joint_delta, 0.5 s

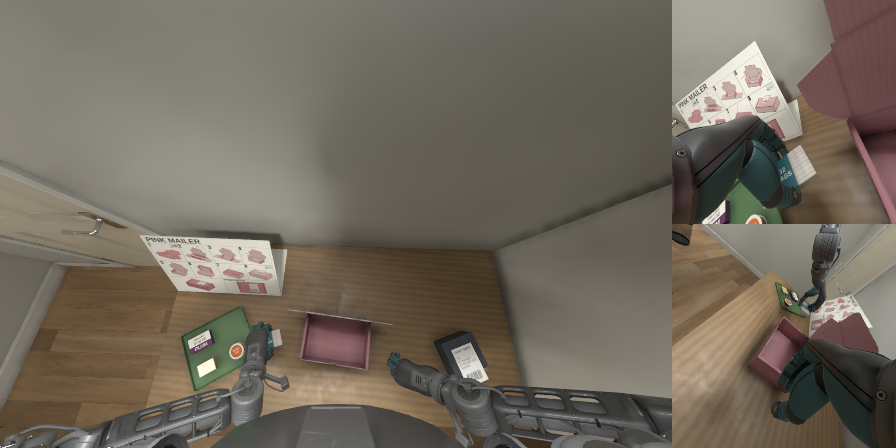R joints 18 79 -111 136 -33 -30 36, 60 -203 174, 12 -10 -99, 19 98 -8, 25, tips 15 27 124, 20 67 125, 4 67 125, -13 68 122. L joints -22 57 -69 124 -43 -74 110, 131 220 125, 1 1 -100, -96 -26 -1, 45, tips 16 -13 124, 21 -73 125, 4 -73 125, -12 -73 122. Torso joints 713. Base. Head 0 69. Camera 216 0 951, 36 0 -93, 0 -100 0

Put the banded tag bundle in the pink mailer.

R500501500501500501500501t500500500i500499499m500500500r500500500 L534308425447455460330485t499478497i499514497m500507498r500503499 B500500500 E500500
